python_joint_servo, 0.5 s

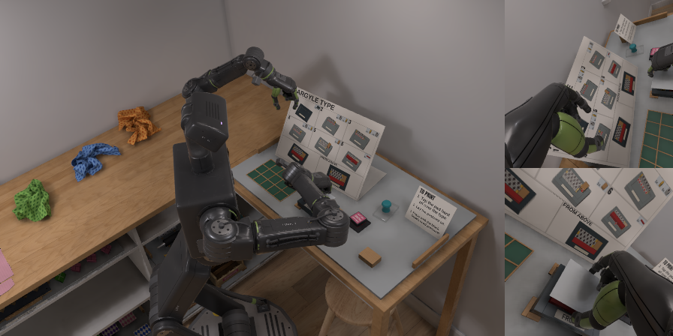R joints 81 1 -100 103 -141 75 -97, 395 151 77, 4 2 -100, 88 48 4, 47, tips 15 5 124, 15 91 126, 7 43 73, -10 40 65, -21 39 58. L joints 125 98 -89 122 98 -86 12, 343 397 315, 0 0 -100, -97 26 0, 28, tips 15 -17 125, 15 -76 126, 6 -44 74, -10 -40 66, -22 -39 59. Torso joints 455. Base. Camera 107 -1128 1438, 4 74 -67, 98 -15 -11
right.servo_j([1.413, 0.015, -1.740, 1.806, -2.456, 1.312, -1.691])
right.gripper.move(0.047)
right.move_thumb(0.015, 0.005, 0.124)
right.move_index(0.015, 0.091, 0.126)
right.move_middle(0.007, 0.043, 0.073)
right.move_ring(-0.010, 0.040, 0.065)
right.move_little(-0.021, 0.039, 0.058)
left.servo_j([2.176, 1.705, -1.548, 2.125, 1.719, -1.506, 0.203])
left.gripper.move(0.028)
left.move_thumb(0.015, -0.017, 0.125)
left.move_index(0.015, -0.076, 0.126)
left.move_middle(0.006, -0.044, 0.074)
left.move_ring(-0.010, -0.040, 0.066)
left.move_little(-0.022, -0.039, 0.059)
torso.move(0.455)
base.move(0.000, 0.000, 0.000)

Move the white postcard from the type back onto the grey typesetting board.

right.servo_j([1.447, 0.389, -1.753, 1.978, -2.438, 1.161, -1.838])
right.gripper.move(0.045)
right.move_thumb(0.015, 0.006, 0.124)
right.move_index(0.015, 0.090, 0.126)
left.servo_j([2.176, 1.707, -1.549, 2.124, 1.719, -1.505, 0.201])
left.gripper.move(0.027)
left.move_thumb(0.016, -0.017, 0.125)
left.move_index(0.015, -0.077, 0.126)
left.move_little(-0.021, -0.039, 0.059)
